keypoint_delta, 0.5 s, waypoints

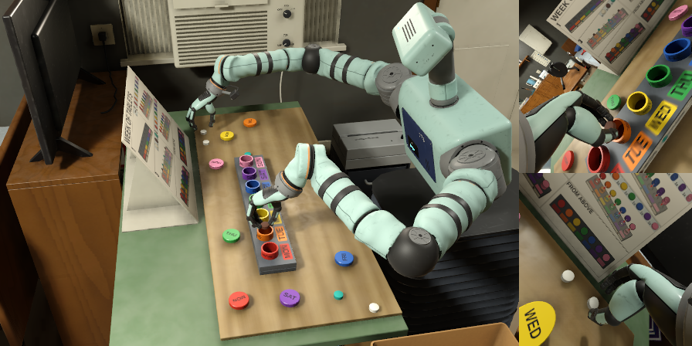R -188 830 1449, 1 100 0, -97 1 -25, 37, tips 13 15 104, 18 64 105, 4 64 105. L 7 796 933, 1 100 0, 100 -1 -1, 13, tips 13 -27 104, 18 -52 105, 3 -53 105. Base. Camera 871, -1 57 82, 100 1 0

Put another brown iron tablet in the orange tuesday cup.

R499500500506500501497501500t500500500i500500501m500500500 L499504501489500498515500498t500495499i500501500m501505499 B500500500
